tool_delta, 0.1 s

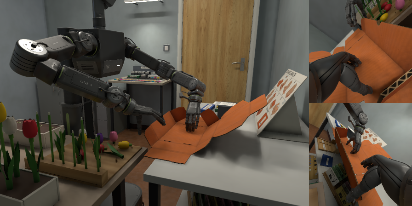R -15 300 856, 32 95 6, 89 -32 32, 81, tips 13 -11 103, 18 89 104, 3 89 105, -11 90 102, -24 88 86. L 166 349 1008, 0 100 -1, 31 1 95, 67, tips 13 2 104, 18 -78 105, 4 -78 104, -10 -79 102, -23 -80 90. Base. Camera 413, 0 23 97, 100 0 0

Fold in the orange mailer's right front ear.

R473520519508502507500t500500500i500501500m500500500r500500500l500500500 L500502512501500500499t500498500i500499500m500498501r500501500l500500501 B500500500
